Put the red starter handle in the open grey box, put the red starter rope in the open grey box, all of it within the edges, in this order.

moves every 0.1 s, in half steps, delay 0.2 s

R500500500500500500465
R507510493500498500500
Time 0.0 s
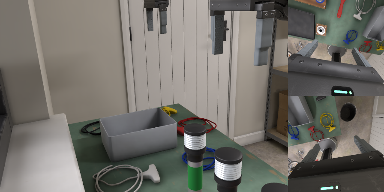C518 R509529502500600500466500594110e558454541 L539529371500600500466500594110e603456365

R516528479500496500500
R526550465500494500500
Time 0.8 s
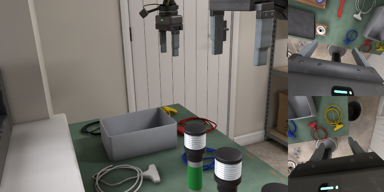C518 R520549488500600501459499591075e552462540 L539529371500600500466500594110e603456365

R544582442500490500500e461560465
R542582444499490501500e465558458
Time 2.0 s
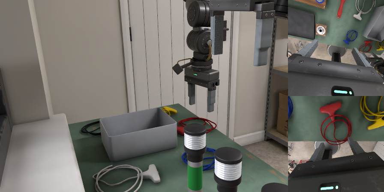C518 R541588462500600501445499584075e538487514 L539529371500600500466500594110e603456365

R505508491
R515524481
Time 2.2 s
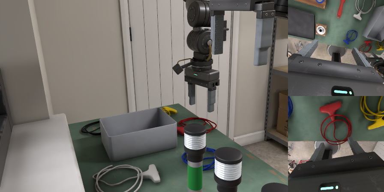C518 R541588462500600501445500584075e538487514 L539529371500600500466500594110e603456365

R521538473
R521546471
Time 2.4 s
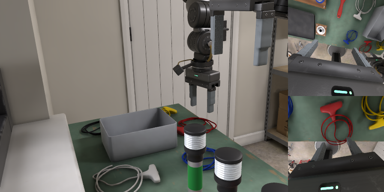C518 R542589460500600501445500584067e538488513 L539529371500600500466500594110e603456365

R514548478e496534469
R508548488e495534482
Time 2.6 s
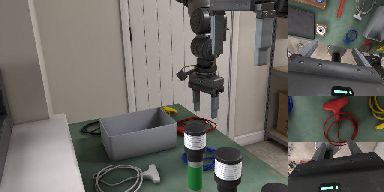C518 R545594458500600501445499583067e537491509 L539529371500600500466500594110e603456365

R504540498
R501528501
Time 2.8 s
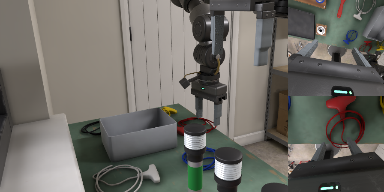C518 R546599456500600501445499584067e537495506 L539529371500600500466500594110e603456365

R500516500
hold
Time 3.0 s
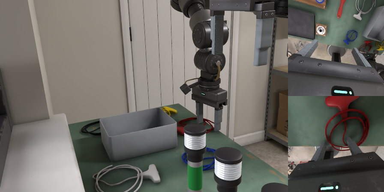C518 R546603456500600501445499584067e537498505 L539529371500600500466500594110e603456365

hold
hold
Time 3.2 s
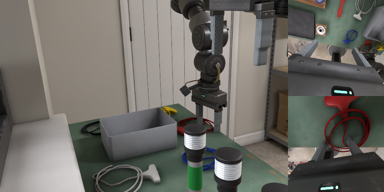C518 R546604456500600501445500584067e537500505 L539529371500600500466500594110e603456365

R500502500500500500460e498514509
R500500500500500500460e498516509
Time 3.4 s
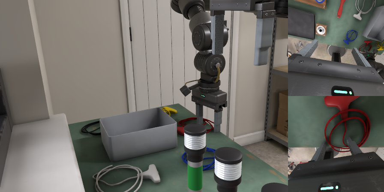C518 R546604456500600500445500584067e537500505 L540529371500600500466500594110e603456365

R500500500500500500460e499512504
hold
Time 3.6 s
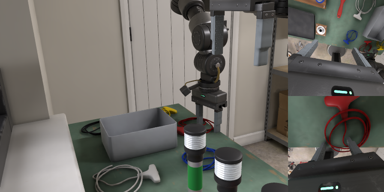C518 R546604456500600500445500584067e536501505 L540529371500600500466500594110e603456365

R501500501500500500460
R501500501500500500490
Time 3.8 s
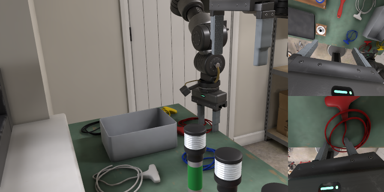C518 R546604455500600500445500584044e536502506 L539529371500600500466500594110e603456365

R500500500500500500490
R500500500500500500491
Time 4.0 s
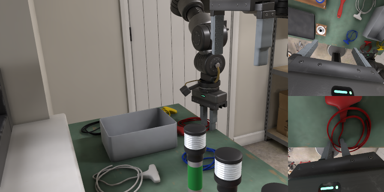C518 R546604455500600500445500584023e536502506 L539529371500600500466500594110e603456365

R500500500500500500476
hold
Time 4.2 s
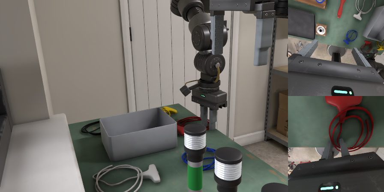C518 R546604455500600500445500584017e536502506 L539529371500600500466500594110e603456365

hold
R500496500
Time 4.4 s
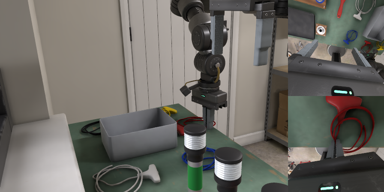C518 R546604455500600500445500584004e536502506 L539529371500600500466500594110e603456365

R499478501
R494454503
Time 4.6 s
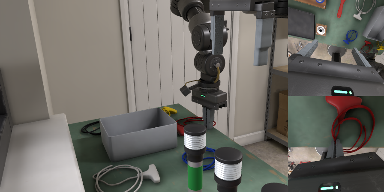C518 R546604455500600500445500584004e536502506 L539529371500600500466500594110e603456365

R492430503
R490414502
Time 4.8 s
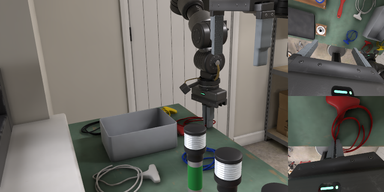C518 R546601456500600500445500584004e536501507 L539529371500600500466500594110e603456365

R490406502e515426513
R490406502
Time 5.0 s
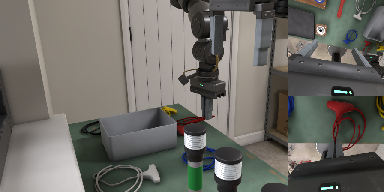C518 R545593456500600500445500583004e537496509 L539529371500600500466500594110e603456365

R487408502
R484406499
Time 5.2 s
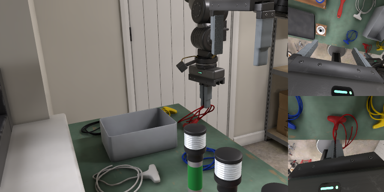C518 R544583456500600499445500583004e538489511 L539529371500600500466500594110e603456365

R481402497
R478400494
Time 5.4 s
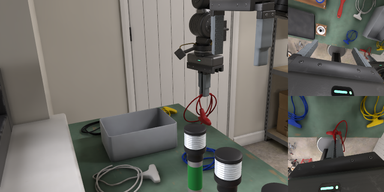C518 R542573456500600500445500583004e540482513 L539529371500600500466500594110e603456365

R477404493e531434496
R477408490e539422489
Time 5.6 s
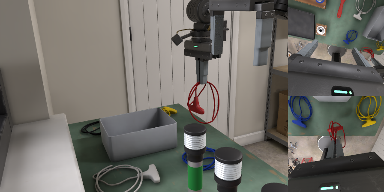C518 R540563456500600500445500584004e542476514 L539529371500600500466500594110e603456365

R483428492e535436488
R488452495
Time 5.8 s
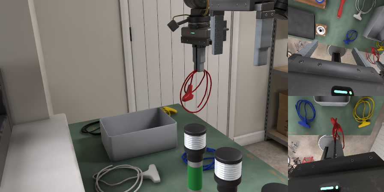C518 R538553455500600500445500583004e545469514 L539529371500600500466500594110e603456365

R493476499
hold
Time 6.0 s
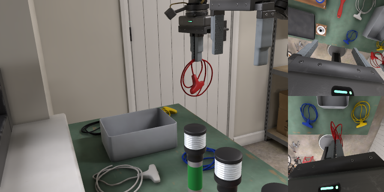C518 R536546454500600500445500583004e549461513 L540529371500600500466500594110e603456365

hold
hold
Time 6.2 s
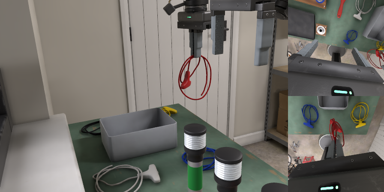C518 R536544454500600500445500583004e550460513 L540529371500600500466500594110e603456365

hold
hold
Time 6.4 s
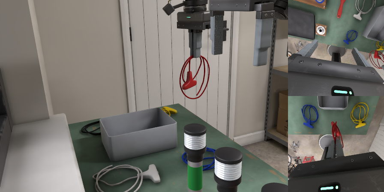C518 R535544454500600500445500583004e550460513 L539529371500600500466500594110e603456365

hold
hold
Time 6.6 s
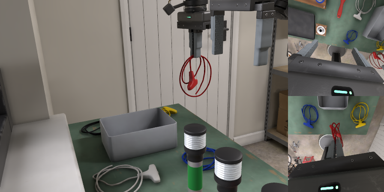C518 R536544454500600500445500583004e550460513 L539529371500600500466500594110e603456365

hold
hold
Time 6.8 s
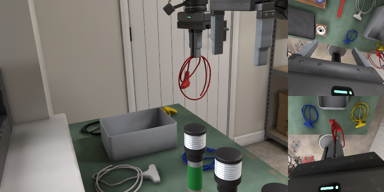C518 R535544454500600500445500583004e550460513 L539529371500600500466500594110e603456365

hold
hold
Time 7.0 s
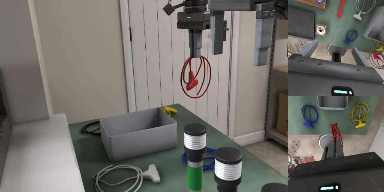C518 R535544454500600500445500583004e550460513 L539529371500600500466500594110e603456365

hold
hold
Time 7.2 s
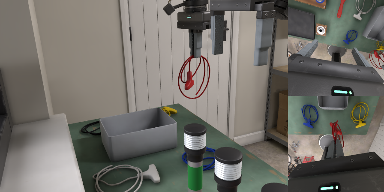C518 R536544454500600500445500583004e550460513 L539529371500600500466500594110e603456365

hold
hold
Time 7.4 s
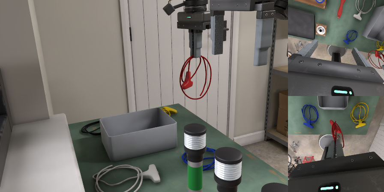C518 R535544454500600500445500583004e550460513 L539529371500600500466500594110e603456365

hold
hold
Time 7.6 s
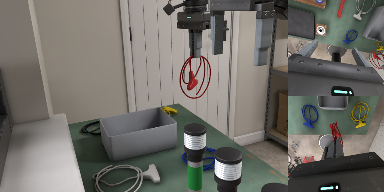C518 R535544454500600500445500583004e550460513 L539529371500600500466500594110e603456365

hold
hold
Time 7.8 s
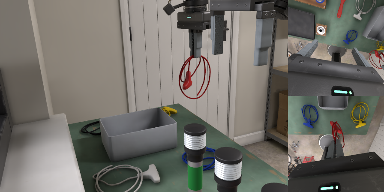C518 R535544454500600500445500583004e550460513 L539529371500600500466500594110e603456365

hold
hold
